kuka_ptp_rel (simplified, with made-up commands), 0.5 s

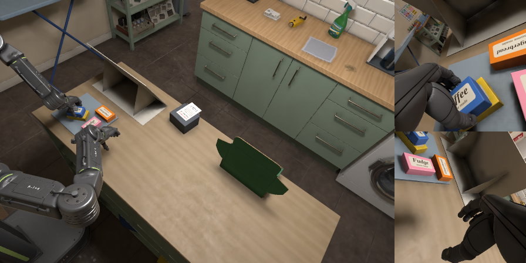R joints 118 71 -130 130 57 -47 36, 480 -261 966, 9 -14 -99, 85 53 0, 58, tips 13 4 105, 17 75 105, 4 75 105, -11 75 102, -23 77 91. L joints 106 12 -129 106 63 -73 134, 522 43 897, 0 0 -100, -85 -52 1, 45, tips 12 -8 104, 18 -66 105, 3 -66 105, -10 -66 102, -24 -66 92. Torso joints 729. Base. Camera 168 -845 1918, 52 28 -81, 60 -79 12

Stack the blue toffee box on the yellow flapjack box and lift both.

L: PTP_REL {A1 -0.11, A2 0.07, A3 -0.08, A4 -0.06, A5 -0.13, A6 0.08, A7 -0.02}
L: GRIP(48.4)
L: SET_thumb({thumb_x 0.9, thumb_y 22.0, thumb_z 2.8})
L: SET_index({index_x 0.2, index_y -12.0, index_z 1.5})
L: SET_middle({middle_x -0.1, middle_y -8.0, middle_z 1.0})
L: SET_ring({ring_x 0.4, ring_y -5.1, ring_z 0.8})
L: SET_little({little_x 0.1, little_y -2.6, little_z 0.0})
